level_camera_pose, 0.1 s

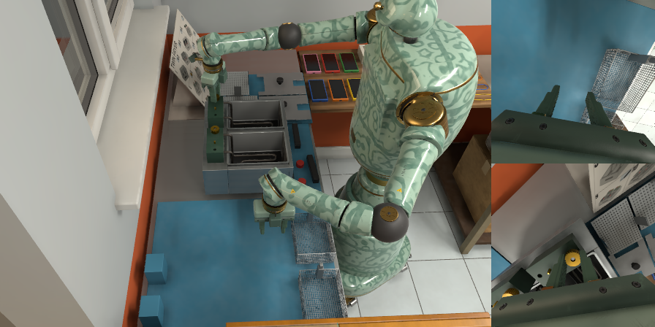R -119 1019 1229, 1 100 0, 34 0 94, 25. L 69 1093 708, 0 100 0, 100 0 5, 50. Base. Camera 1226, -1 75 66, 100 1 0
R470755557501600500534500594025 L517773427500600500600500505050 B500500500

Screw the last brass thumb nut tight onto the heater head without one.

R470755557500600501573499568000
